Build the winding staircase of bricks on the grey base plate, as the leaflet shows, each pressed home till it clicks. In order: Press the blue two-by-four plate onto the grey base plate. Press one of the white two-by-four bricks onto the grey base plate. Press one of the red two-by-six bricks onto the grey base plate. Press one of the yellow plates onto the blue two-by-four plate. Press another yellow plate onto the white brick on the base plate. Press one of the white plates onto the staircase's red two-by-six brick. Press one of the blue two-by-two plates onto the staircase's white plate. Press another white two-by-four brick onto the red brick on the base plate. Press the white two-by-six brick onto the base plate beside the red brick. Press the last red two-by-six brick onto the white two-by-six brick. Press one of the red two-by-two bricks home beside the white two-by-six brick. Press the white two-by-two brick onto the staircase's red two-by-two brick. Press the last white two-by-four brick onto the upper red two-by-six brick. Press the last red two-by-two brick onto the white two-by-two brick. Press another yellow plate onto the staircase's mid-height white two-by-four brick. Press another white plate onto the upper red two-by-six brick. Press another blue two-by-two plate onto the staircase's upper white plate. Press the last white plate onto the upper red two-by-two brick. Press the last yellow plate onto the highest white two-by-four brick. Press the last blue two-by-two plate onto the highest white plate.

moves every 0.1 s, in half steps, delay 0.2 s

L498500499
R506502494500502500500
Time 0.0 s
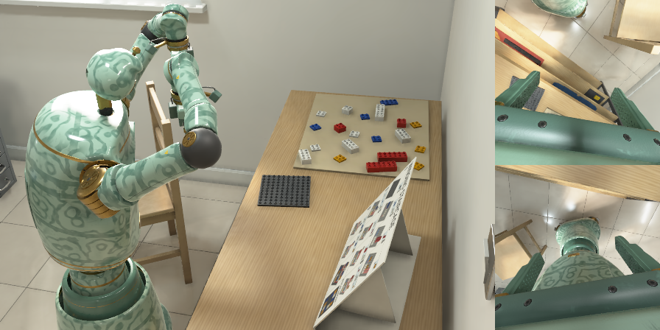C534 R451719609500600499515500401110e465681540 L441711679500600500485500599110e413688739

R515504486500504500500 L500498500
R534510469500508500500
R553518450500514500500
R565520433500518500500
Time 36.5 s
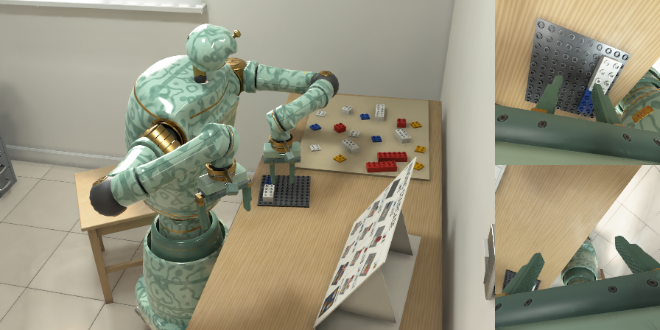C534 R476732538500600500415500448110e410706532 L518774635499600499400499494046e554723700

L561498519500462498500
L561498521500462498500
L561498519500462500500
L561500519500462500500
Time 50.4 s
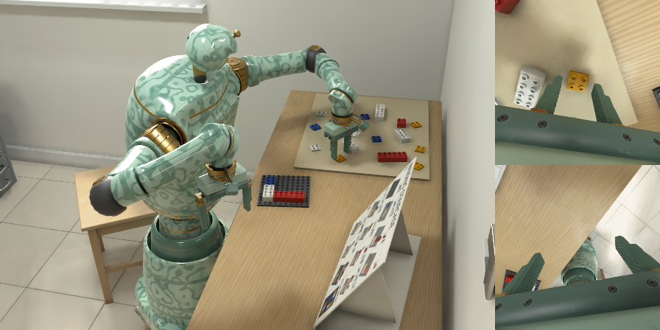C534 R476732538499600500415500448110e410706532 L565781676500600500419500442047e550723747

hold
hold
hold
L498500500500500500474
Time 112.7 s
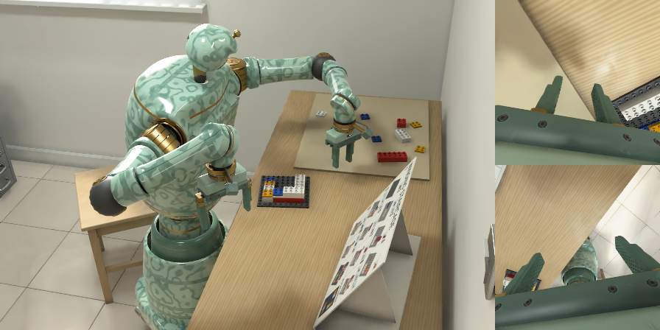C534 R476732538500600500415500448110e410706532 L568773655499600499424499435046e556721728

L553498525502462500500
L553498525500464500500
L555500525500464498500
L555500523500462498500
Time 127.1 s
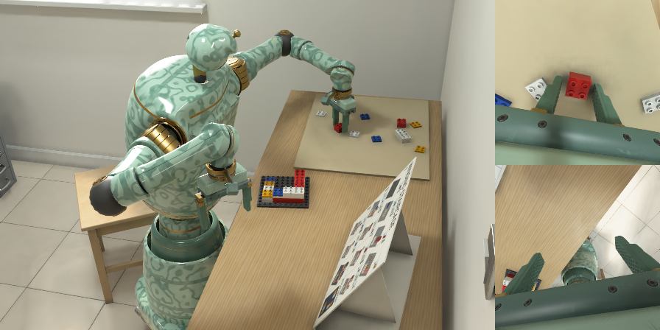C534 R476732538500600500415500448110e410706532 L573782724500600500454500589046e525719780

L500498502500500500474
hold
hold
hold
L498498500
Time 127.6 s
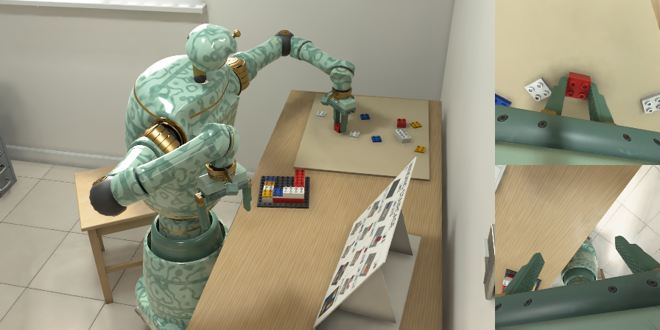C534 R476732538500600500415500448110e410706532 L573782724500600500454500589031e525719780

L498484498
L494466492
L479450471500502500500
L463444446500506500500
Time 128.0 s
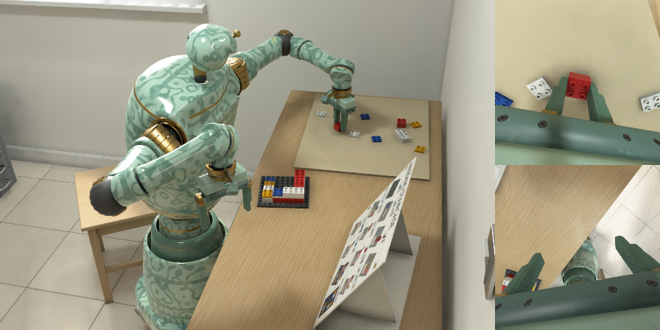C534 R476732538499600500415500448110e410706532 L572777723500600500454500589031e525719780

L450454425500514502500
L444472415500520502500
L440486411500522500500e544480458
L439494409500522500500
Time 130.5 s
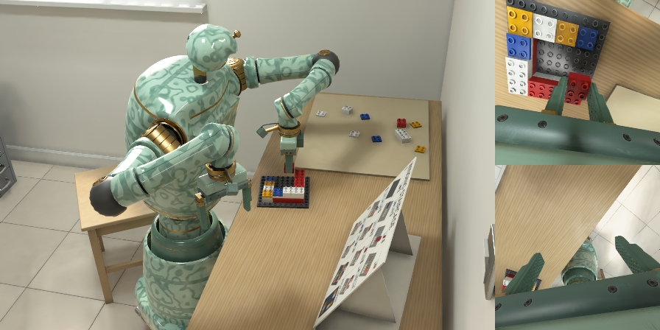C534 R476732538500600500415500448110e410706532 L520773647499600499511501599031e556712712

L502528500
L502528500
L500526500
L498518500500500500500
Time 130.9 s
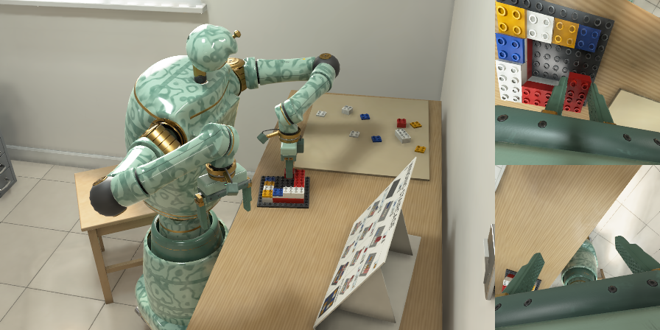C534 R476732538500600500415500448110e410706532 L521778647499600499511501599031e556716712

L500510500
L500506500
L500506502
L498510502
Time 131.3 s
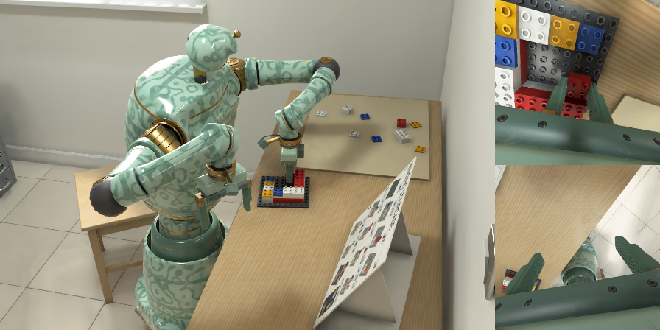C534 R476732538500600500415500448110e410706532 L521782647499600499511501599031e556718711

L498514502
L500516502
L500514502
hold
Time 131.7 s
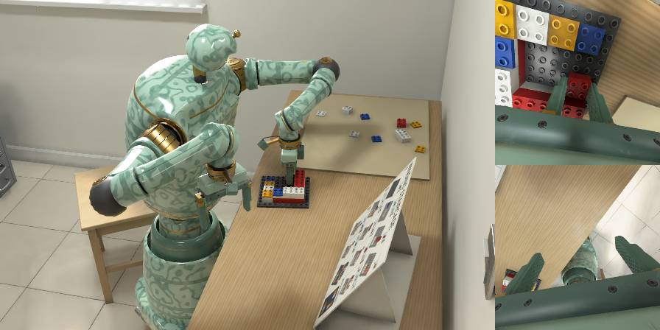C534 R476732538500600500415500448110e410706532 L521783647500600499511501599031e556718711

hold
L498506502
L498500502502500500510
L498498502
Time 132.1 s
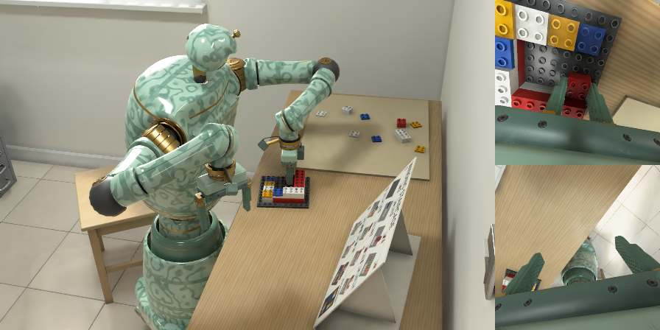C534 R476732538499600500415500448110e410706532 L521783647499600499511501599031e556718711

L500498500
hold
L500496500
L498482500
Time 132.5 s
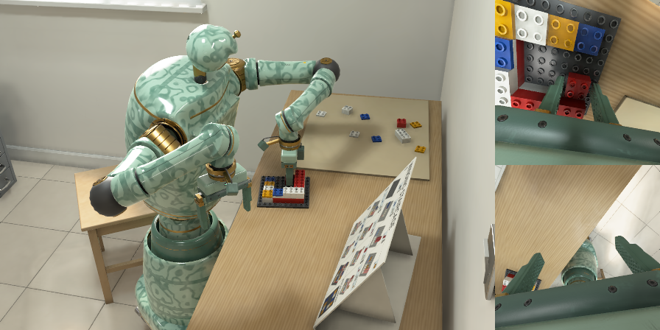C534 R476732538500600500415500448110e410706532 L521783647499600500511500599041e556718711

L498466500
L500450502
L502444506500498500505
L513458527
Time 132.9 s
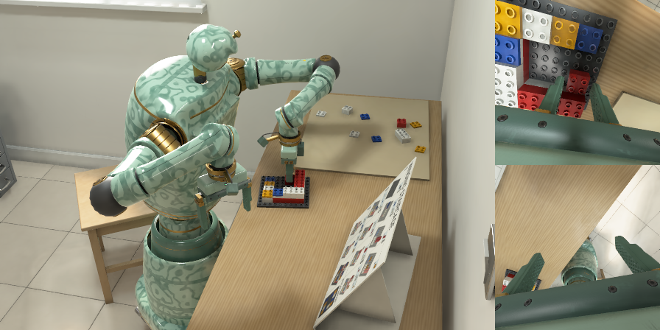C534 R476732538500600500415500448110e410706532 L521776647499600500511500599041e556714711

L527480551500496502500
L540494574500488502500
L548496589500480500500
L551498595500474500500
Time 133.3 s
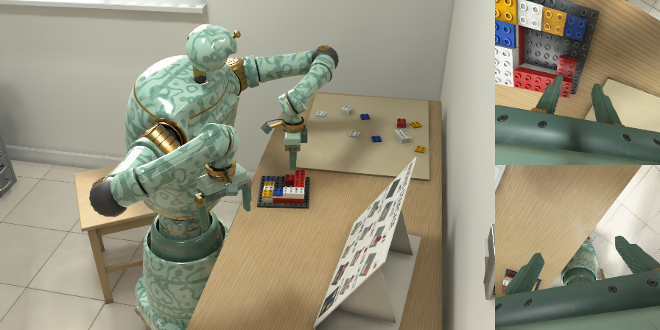C534 R476732538500600500415500448110e410706532 L526771657499600499507501600046e555711725

L551498597502472500500
L553500597502470500500
L553500595502470500500
L551500595502468500500
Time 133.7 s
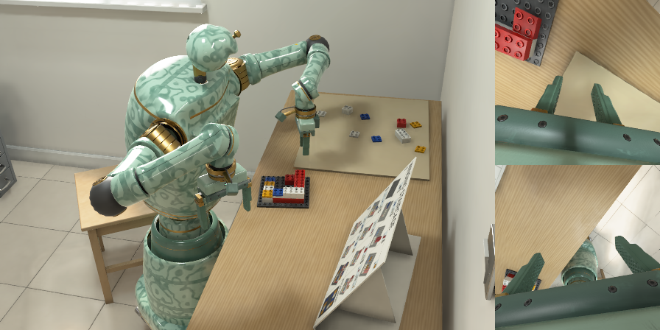C534 R476732538500600500415500448110e410706532 L539770679499600499484501599046e548712750

L551500597502468498500
L553500597502470498500
L553500595502470500500
L555500595502468500500
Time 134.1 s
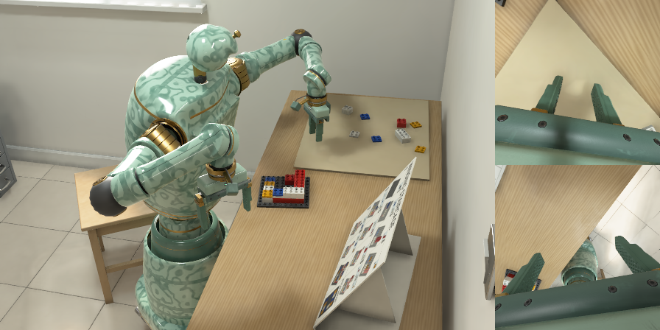C534 R476732538500600500415500448110e410706532 L549770697499600499465501594046e536715770

L555500595502470500500
L553500597502470500500
L553500597502470498500
L555500597502468498500
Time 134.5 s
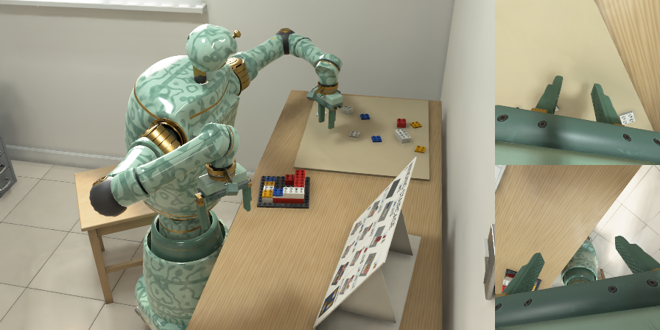C534 R476732538500600500415500448110e410706532 L561770717499600499445500584046e524718781

L555500597502468498500
L555502595502470500500
L555506595502472500500
L553510593502478498500
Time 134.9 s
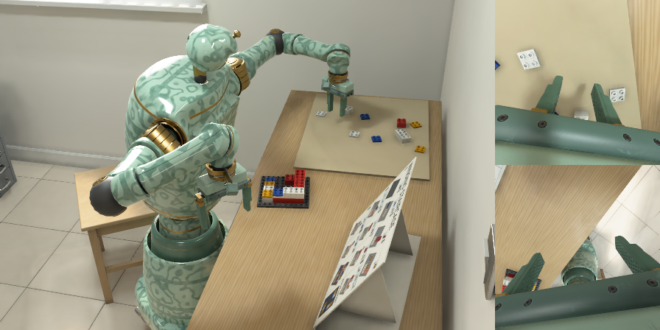C534 R476732538500600500415500448110e410706532 L574771740499600499426500568046e517720785

L550514587502486498500
L535520564502492498500
L520522537
L509516516
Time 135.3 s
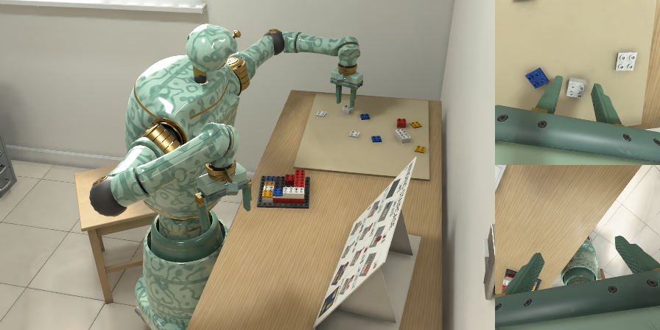C534 R476732538500600500415500448110e410706532 L583774755500600499420500560046e516720785

hold
hold
hold
L502504502
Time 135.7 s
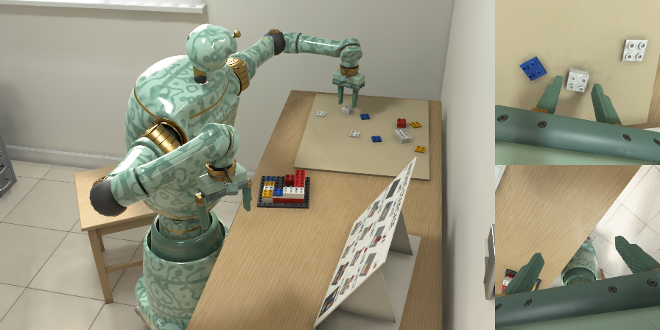C534 R476732538500600500415500448110e410706532 L584776756500600500420500560046e516721785

L502510502
L500520502
L500526502
L500522500
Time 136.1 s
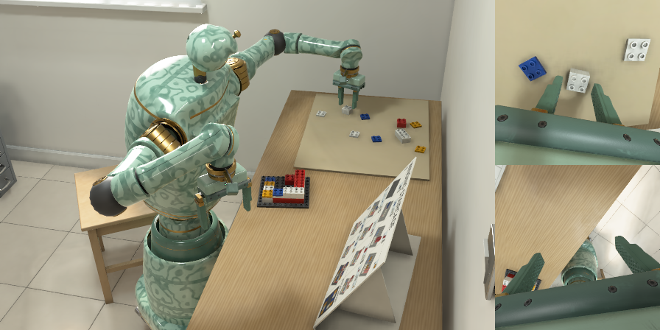C534 R476732538500600500415500448110e410706532 L584779757500600500420500560046e516721785

L500514500
hold
L498502500
hold
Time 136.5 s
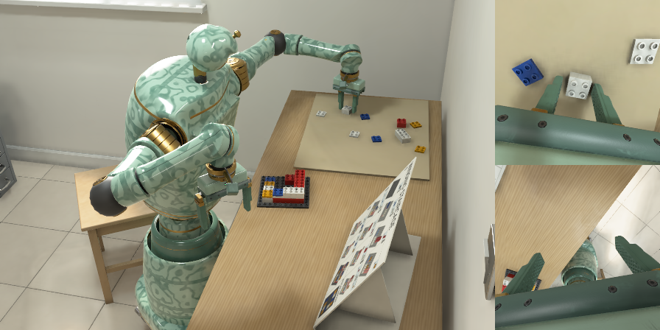C534 R476732538499600500415500448110e410706532 L584782757500600500420500560046e517721785

hold
L500498500500500500474
hold
hold
hold
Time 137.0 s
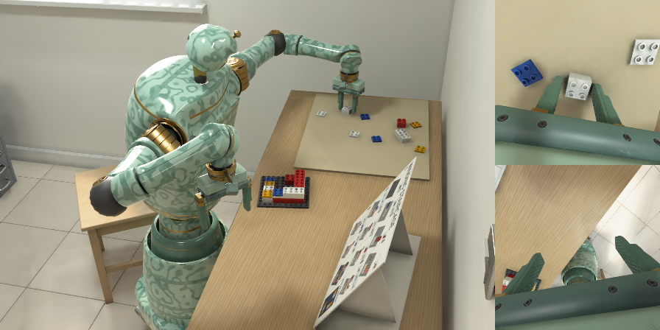C534 R476732538499600500415500448110e410706532 L584782757500600500420500560031e517721785

L498496500
L498484498
L496468492
L486452469500502500500
L473444443500506502500
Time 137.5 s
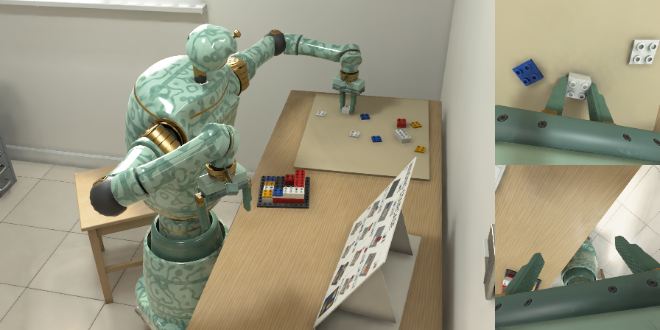C534 R476732538499600500415500448110e410706532 L584778756500600500420500560031e516721785

L464454420500514502500
L457472408500520502500
L453486401500526500500
L451494401500530500500
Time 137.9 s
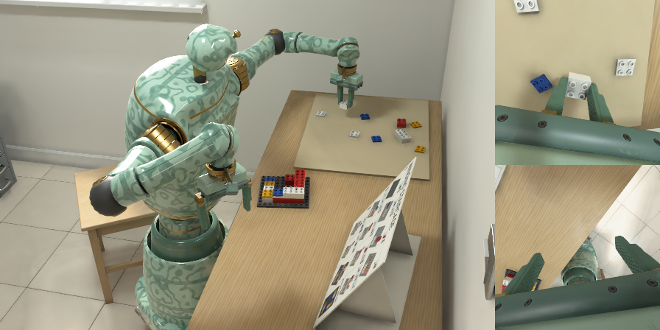C534 R476732538499600500415500448110e410706532 L577769741500600500426500567031e518720784

L451498401498532502500e533486480
L449500401498530502500e539484474
L447498401498530500500e542482468
L447500403498532500500
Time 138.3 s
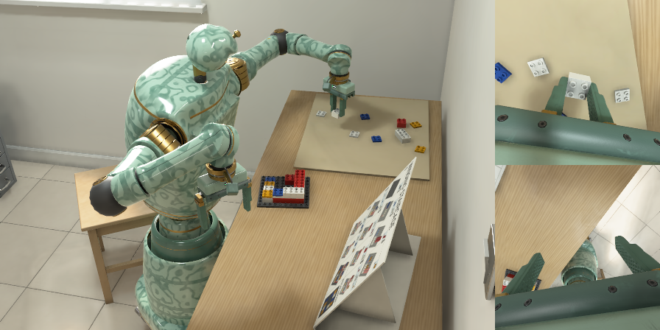C534 R476731538500600500415500448110e410705532 L566768720500600500442500582031e525717780

L447498403498532502500
L445500405500530502500
L445500405500530500500
L445500405498530502500
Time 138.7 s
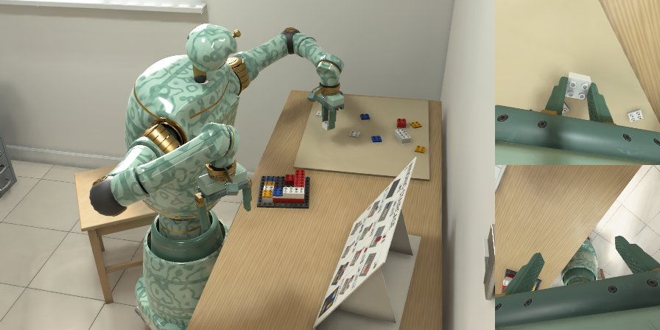C534 R476732538499600500415500448110e410706532 L557768702500600500460500591031e536714770

L443500405498532502500
L441500407498532500500
L441500405498530500500
L439500407498530502500e541490396
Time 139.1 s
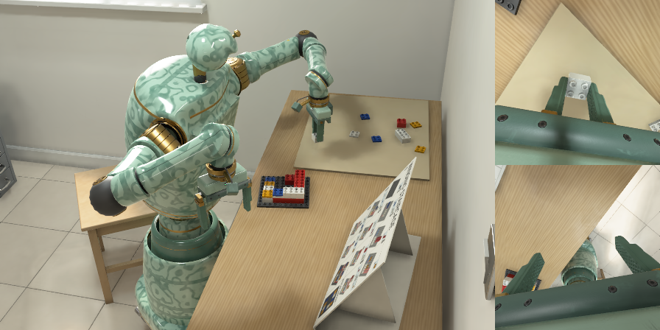C534 R476732538499600500415499448110e410706532 L545768682500600500481500598031e547712752

L439500407498530502500e534490392
L439500409498528500500
L438502413498522500500
L442504421498514502500
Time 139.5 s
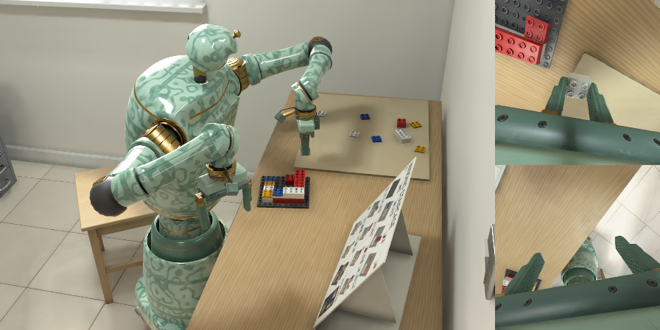C534 R476732538499600500415499448110e410706532 L530768660500600500505500600031e555710729

L459508442
L476512467
L489508487
hold
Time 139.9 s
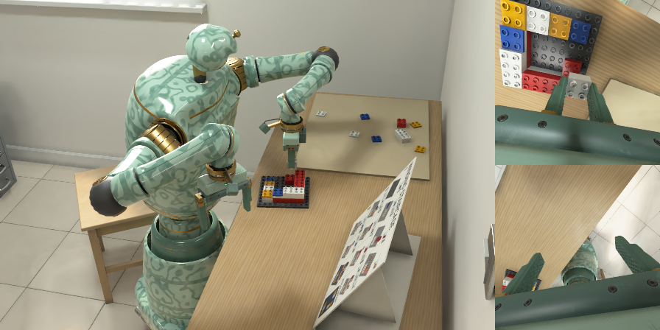C534 R476732537499600500415500448110e410706532 L521770648499600499511501599031e556711713

hold
L498502500
L498504498
L498504498
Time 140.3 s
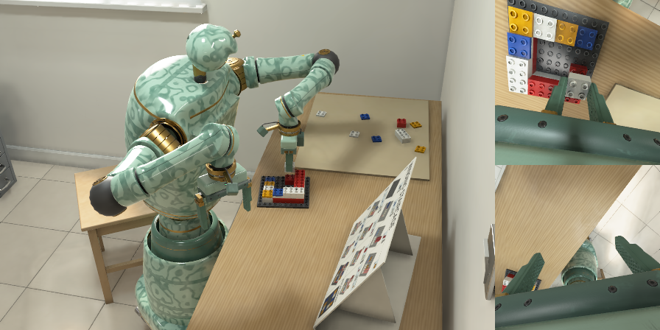C534 R476732538500600500415500448110e410706532 L520771647499600499511501599031e556711712

L498506500
L498514500
L500520500
L502520500
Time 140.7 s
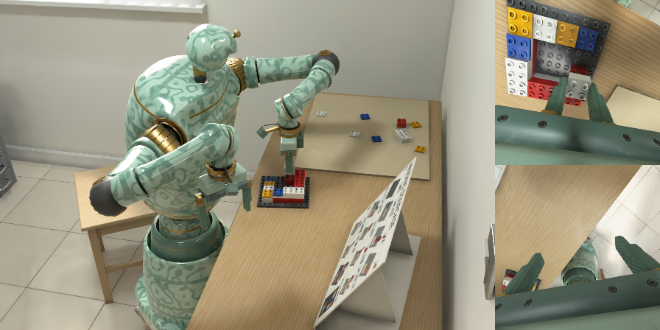C534 R476732538500600500415500448110e410706532 L520773647499600499511501599031e556713712

L502516500
L500510500
L500504502
L500504502
